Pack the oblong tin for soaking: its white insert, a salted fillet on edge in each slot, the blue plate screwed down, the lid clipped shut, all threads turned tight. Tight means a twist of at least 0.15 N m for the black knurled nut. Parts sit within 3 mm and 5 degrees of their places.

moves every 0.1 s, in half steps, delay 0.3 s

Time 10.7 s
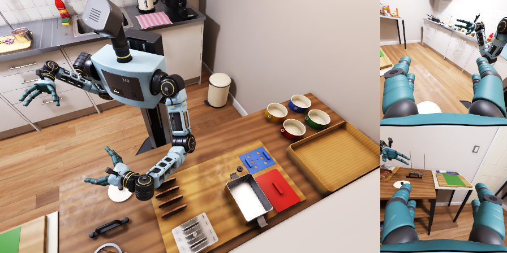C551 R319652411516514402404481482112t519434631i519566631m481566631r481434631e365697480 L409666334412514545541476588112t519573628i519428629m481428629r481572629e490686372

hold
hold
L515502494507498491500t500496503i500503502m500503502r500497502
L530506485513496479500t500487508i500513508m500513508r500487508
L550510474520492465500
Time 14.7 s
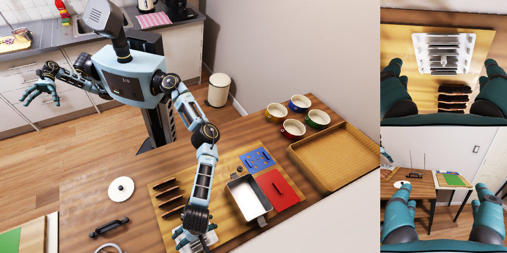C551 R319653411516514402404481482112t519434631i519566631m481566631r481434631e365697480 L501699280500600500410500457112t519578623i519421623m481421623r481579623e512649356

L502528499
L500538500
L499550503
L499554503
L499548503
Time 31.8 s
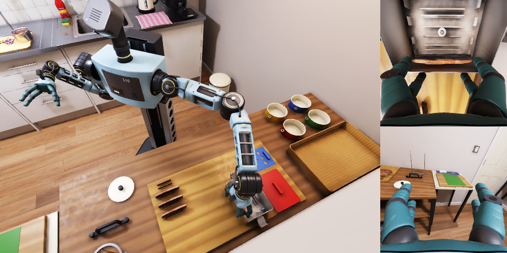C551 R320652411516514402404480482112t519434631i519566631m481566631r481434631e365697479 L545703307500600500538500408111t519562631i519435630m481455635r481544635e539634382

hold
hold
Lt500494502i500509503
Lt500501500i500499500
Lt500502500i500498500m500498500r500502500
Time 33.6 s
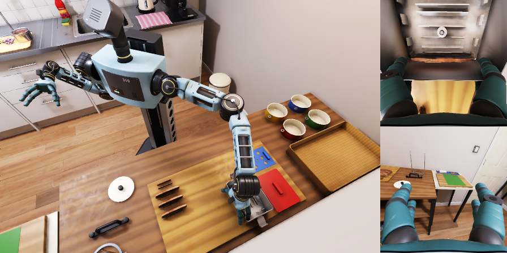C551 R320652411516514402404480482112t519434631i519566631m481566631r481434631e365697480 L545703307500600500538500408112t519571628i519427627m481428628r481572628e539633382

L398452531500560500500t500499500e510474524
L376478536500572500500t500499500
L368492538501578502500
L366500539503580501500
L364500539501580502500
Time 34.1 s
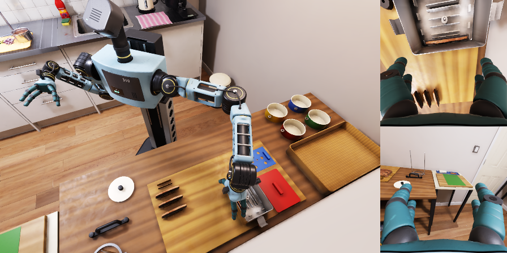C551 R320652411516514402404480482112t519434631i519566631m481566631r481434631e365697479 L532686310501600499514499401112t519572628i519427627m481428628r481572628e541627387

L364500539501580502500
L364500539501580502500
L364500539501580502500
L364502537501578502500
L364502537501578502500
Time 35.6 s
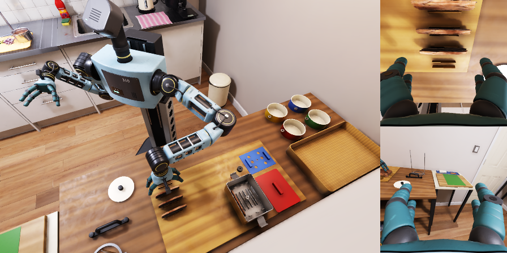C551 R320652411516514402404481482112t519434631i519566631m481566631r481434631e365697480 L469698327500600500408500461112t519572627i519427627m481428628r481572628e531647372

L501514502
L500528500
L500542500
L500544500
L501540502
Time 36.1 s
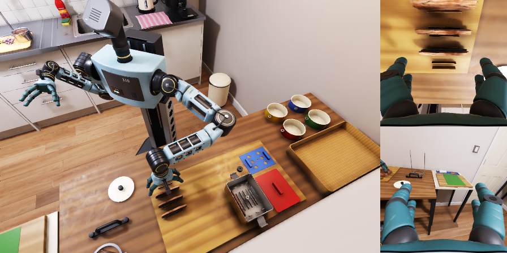C551 R319653411516514402404481482112t519434631i519566631m481566631r481434631e365697480 L469701327500600500408500461112t519572627i519427627m481428628r481572628e531647371

L501530502
L501516502
hold
L499502503
hold
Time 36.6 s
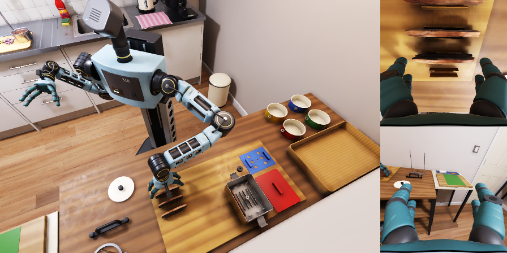C551 R319653411516514402404481482112t519434631i519566631m481566631r481434631e365697480 L469709327500600500408500461112t519572627i519427627m481428628r481572628e530650372

hold
Lt500496503i500505503m500508503r500493503
Lt500490504i500511504m500514503r500487503
Lt500489503i500511503
Lt500488501i500511502m500507501r500492501
L501498502t500500501i500503501m500503500
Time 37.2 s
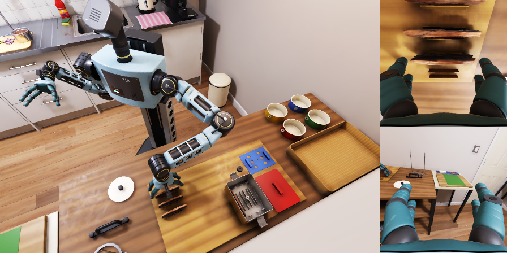C551 R319653411516514402404481482112t519434631i519566631m481566631r481434631e365697479 L469709327500600500408500461112t519569630i519431629m481433630r481567630e530650372

Lt500495503i500511505m500505502r500495502
Lt500492504i500518506m500511503r500489503
Lt500487503i500520505m500515503r500485503
L501494502i500519505
L501474502t500488503
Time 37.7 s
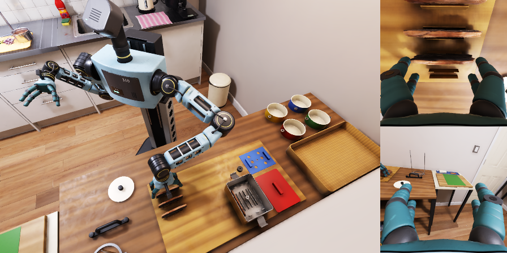C551 R319653411516514402404481482112t519434631i519566631m481566631r481434631e365697479 L469709327500600500408500461112t519565631i519434630m481444632r481556632e530650372

L501446502
L509412500500496500500
L524392500500490500500
L551390497500476500500
L578402494500464500500
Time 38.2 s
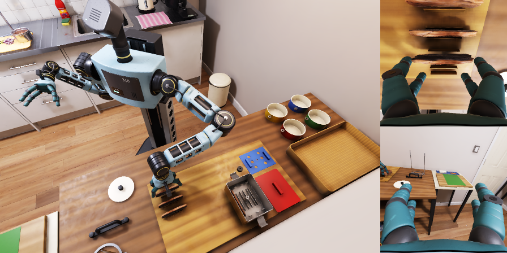C551 R319653411516514402404481482112t519434631i519566631m481566631r481434631e365697479 L469701327500600500408500460112t519563631i519435631m481456634r481544634e531647372

L604428489500452500500
L622456489500444500500
L632478488500440500500
L636490487500438500500e528434569
L637496489502436499500e517444558
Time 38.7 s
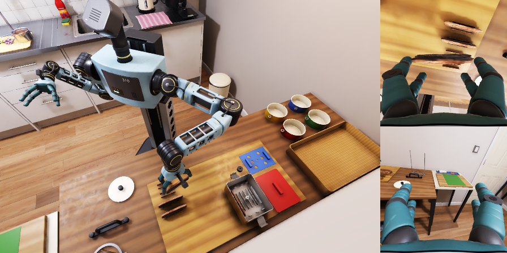C551 R320653411516514402404481482112t519434631i519566631m481566631r481434631e365697479 L486683325500600500423499437112t519563631i519435631m481456634r481544634e539633381

L636498487500436500500e511462545
L636500487501436497500e506468534
L636498487499438498500
L637500489499438498500
L636498487499438498500
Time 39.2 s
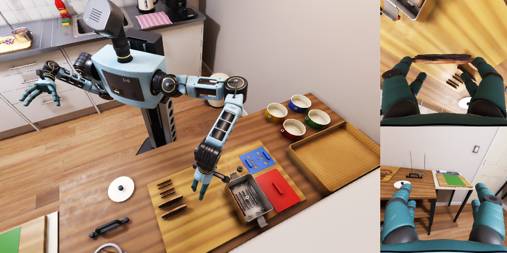C551 R320652411516514402404480482112t519434631i519566631m481566631r481434631e365697479 L516681322499600500461500408112t519563631i519435631m481456634r481544634e543621393

L634498487501438497500
L632500488501438497500
L628506488501440497500
L617512488498444496500
L588522492498458496500
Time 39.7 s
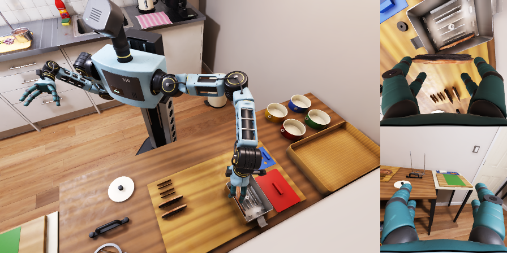C551 R320652411516514402404480482112t519434631i519566631m481566631r481434631e365697479 L547681319499600500508500400111t519563631i519435631m481456634r481544634e543619395

L559530494500472496500
L527524497501486497500
hold
L501502502
hold
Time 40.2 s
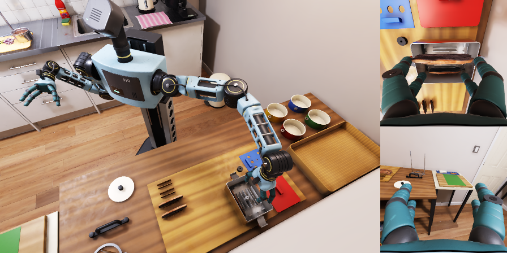C551 R320652411516514402404480482112t519434631i519566631m481566631r481434631e365697479 L566686317499600500538500407111t519563631i519435631m481456634r481544634e542624389

hold
L497502499
L497508497
L497522497
L498536501
L498552501
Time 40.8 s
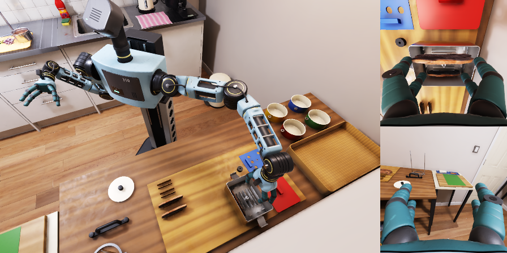C551 R320652411516514402404480482112t519434631i519566631m481566631r481434631e365697479 L566687316500600500538500408111t519563631i519435631m481456634r481544634e542625389

L499564503
L499568503
L499564503
L498550501
L496536502
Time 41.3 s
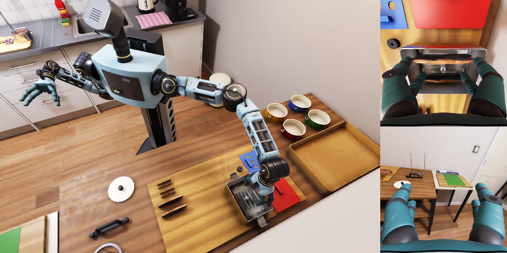C551 R320652411516514402404480482112t519434631i519566631m481566631r481434631e365697479 L566697316500600500538500408111t519563631i519435631m481456634r481544634e541628387

L499520503
L499508503
hold
hold
Lt500495501i500509502
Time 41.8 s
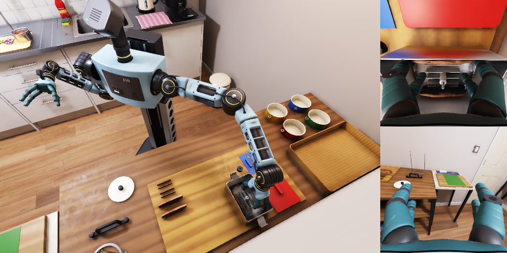C551 R320652411516514402404480482112t519434631i519566631m481566631r481434631e365697479 L566707316500600500538500408112t519563631i519435631m481456634r481544634e541630385

Lt500499500i500499500
Lt500502500i500498500m500498500r500502500
Lt500504500i500496499m500495501r500505501
Lt500510496i500491496m500481498r500519498
Lt500511495i500491495m500478496r500522496
Lt500505497i500495497m500480494r500520494
Li500501500m500486495r500513495
Lt500499500m500492496r500508496
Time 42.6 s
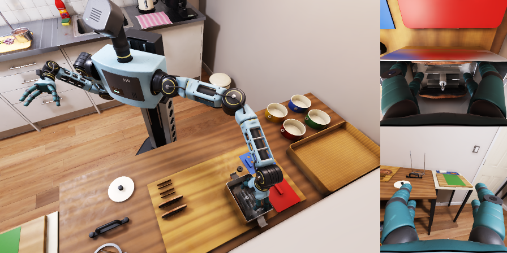C551 R320652411516514402404480482112t519434631i519566631m481566631r481434631e365697479 L566707316500600500538500408112t519572628i519427628m481443634r481558634e541630385

Lm500495498
L498484501
L499460503
L496430502
L493404503500502500500
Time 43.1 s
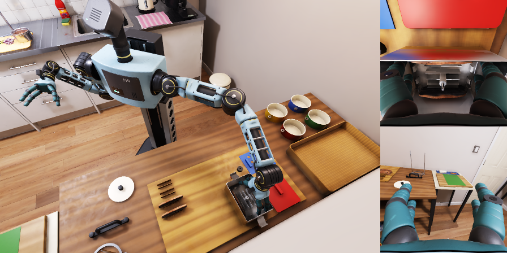C551 R320652411516514402404480482112t519434631i519566631m481566631r481434631e365697479 L566707316500600500538500408112t519572627i519427627m481429628r481571628e541630385

L473396499497512499500
L442408492492530497500e507466532
L409434485489548494500e507472532
L385466480485560491500
L372488477486566489500
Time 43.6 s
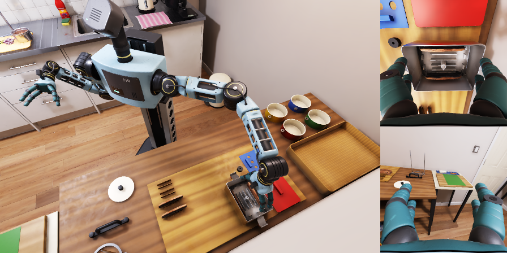C551 R320652411516514402404480482112t519434631i519566631m481566631r481434631e365697479 L562688315501600498532498405112t519572627i519428627m481428628r481572628e542623390

L368498477485568487500
L365500476487570486500
L365500476487570484500
L365502476488568481500
L368500477488568481500
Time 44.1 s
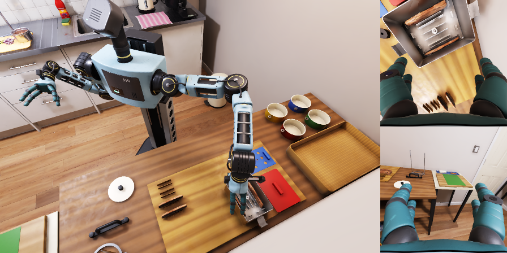C551 R320652411516514402404480482112t519434631i519566631m481566631r481434631e365697479 L535684310507599486483487402112t519572627i519428627m481428628r481572628e543621393

L368500477489566479500
L368500477490566476500
L368500477491566474500
L368502477491564474500
L381516478491558475500
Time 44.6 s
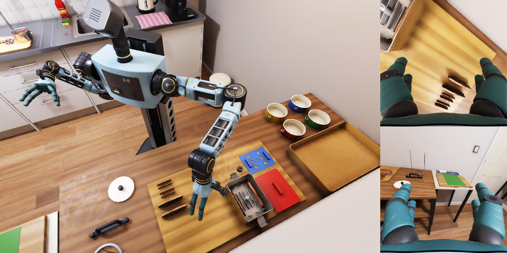C551 R320652411516514402404481482112t519434631i519566631m481566631r481434631e365697479 L506684304512595473435487425112t519572627i519428627m481428628r481572628e540630384

L401542484492546477500
L432560490495532483500
L463564496498518490500
L487550499
hold
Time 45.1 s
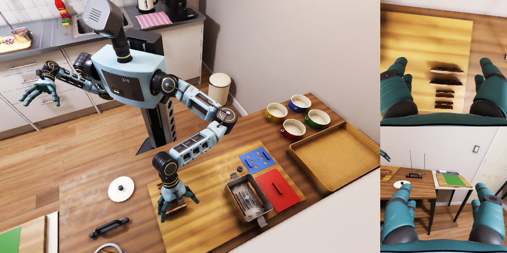C551 R319653411516514402404481482112t519434631i519566631m481566631r481434631e365697480 L482690299517591462409499458112t519572627i519428627m481428628r481572628e530647371

hold
hold
L502500504
hold
L501508502
L500520500
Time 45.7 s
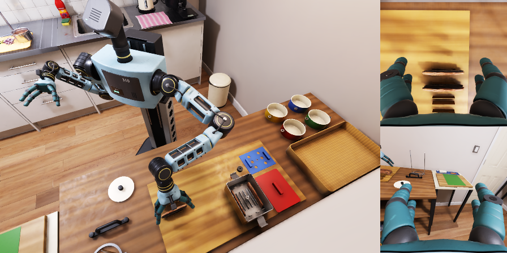C551 R319653411516514402404481482112t519434631i519566631m481566631r481434631e365697479 L481696299517591461408500461112t519572627i519428627m481428628r481572628e529649370

L500536500e500502500
L501544502
L501542502
L502536504
L501522502
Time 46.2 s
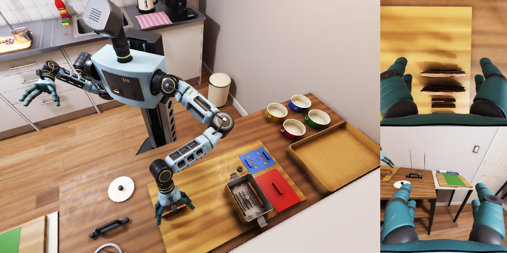C551 R319653411516514402404481482112t519434631i519566631m481566631r481434631e365697480 L481702298517591461408500461112t519572627i519428627m481428628r481572628e529650370

L499510503
hold
L499500503
hold
hold
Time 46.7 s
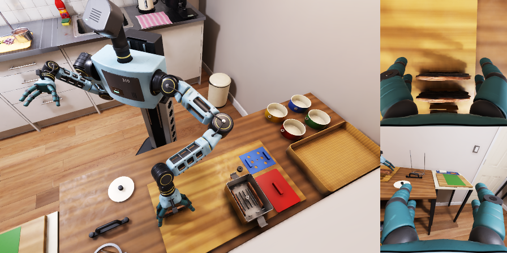C551 R319653411516514402404481482112t519434631i519566631m481566631r481434631e365697479 L481707298517591461408500461112t519572627i519428627m481428628r481572628e529651370

Lt500496503i500504503m500507503r500496503
hold
Lt500496503i500505503r500496503
Lt500494502i500507502m500505501r500494502
Li500506502m500504501r500493502
Lt500493502i500511503m500510503r500488504
Lt500492502i500514504m500515505r500483505
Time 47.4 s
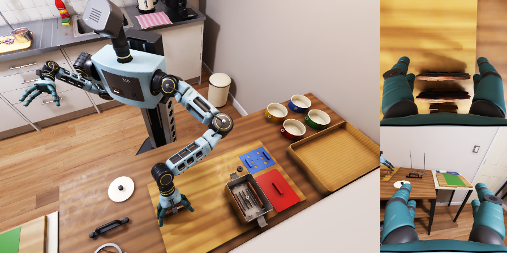C551 R319653411516514402404481482112t519434631i519566631m481566631r481434631e365697480 L481707299517591461408500461112t519567631i519432630m481433630r481569630e529651370

Lt500493502
L501486502
L501462502t500505498i500491497m500502500r500497500
L503430503501498502500m500502500
L511400504501494502500m500503500
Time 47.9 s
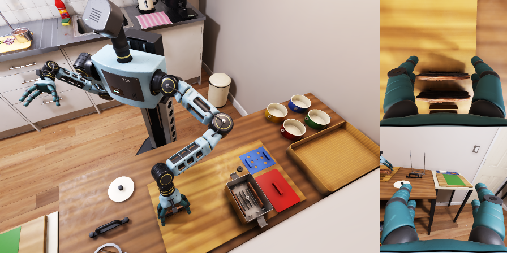C551 R319653411516514402404481482112t519434631i519566631m481566631r481434631e365697480 L481707299517591461408500461094t519557633i519447635m481435631r481565631e529651370

L527388508502484504500r500496501
L550388511505472507500m500505501
L576410515508458508500m500505502
L595440518508446509500m500506502r500494502
L605470520510440509500
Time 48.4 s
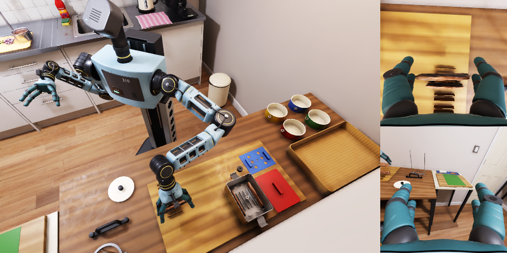C551 R319653411516514402404481482112t519434631i519566631m481566631r481434631e365697480 L485687299518591463411499454110t519563631i519437631m481434630r481566630e531644371

L607486521509436507500m500507502r500493502
L609494520509436505500m500507503
L609496520507436501500
L607498521506436499500m500508503r500492503
L608498523506436498500
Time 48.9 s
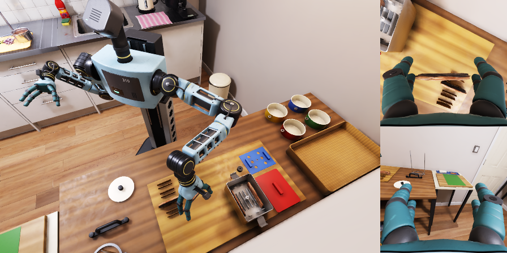C551 R320652411516514402404481482112t519434631i519566631m481566631r481434631e365697479 L507680304524595479440498420110t519563631i519437631m481434630r481566630e537636378

L608498523504436494500m500509503r500492503
L607498521501436493500r500491503
L607498521500438491500m500510503
L605498522502438488500
L603500521501440487500m500510503r500490503
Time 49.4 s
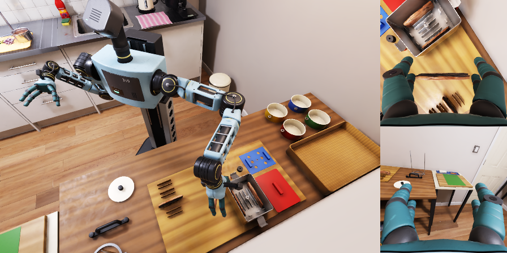C551 R320652411516514402404481482112t519434631i519566631m481566631r481434631e365697479 L532680308531595497485502401110t519563631i519437631m481434630r481565630e539632382

L598506519500442485500m500511503
L583516516498452486500
L560526513499466487500r500489503
L534526509499480492500m500511503
L515516504
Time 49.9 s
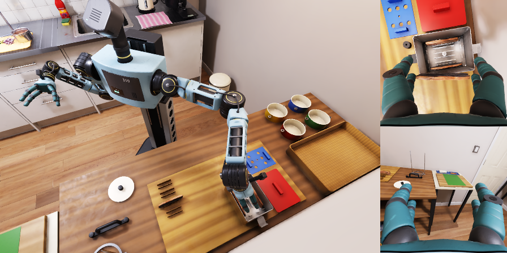C551 R320652411516514402404481482112t519434631i519566631m481566631r481434631e365697479 L554681312537592513530501405110t519563631i519437631m481435631r481565630e539632382

Lr500488503
Lm500512503r500488504
L499498503
Lr500488504
L499508503
L498524501r500487504
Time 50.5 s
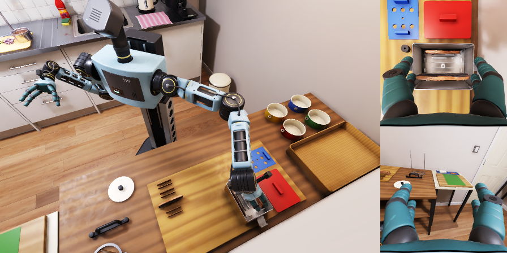C551 R320652411516514402404480482112t519434631i519566631m481566631r481434631e365697479 L559685313539591516538500408110t519563631i519437631m481436631r481565631e539633381

L498546501m500512504
L498562501500500500500r500486504
L496570502m500513504r500486503
L496570502
L497560503
L499546503
